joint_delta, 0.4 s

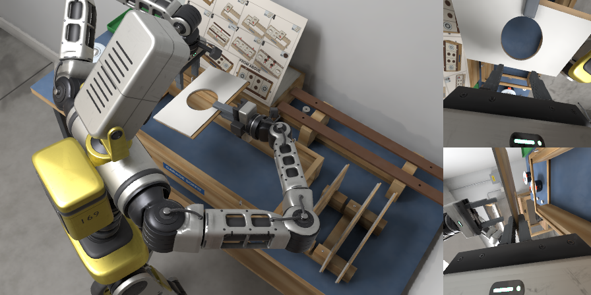R joints 81 34 -92 96 -16 45 1, 387 69 1096, -31 93 -18, 6 -17 -98, 9. L joints 142 43 -122 118 -55 82 -10, 351 171 1144, 0 0 -100, -95 -32 0, 56. Torso joints 458. Base. Camera -160 -691 2208, 35 47 -81, 83 -56 3

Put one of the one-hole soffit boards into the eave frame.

R395432550474539465415491 L500500500501500499500500 B500500500
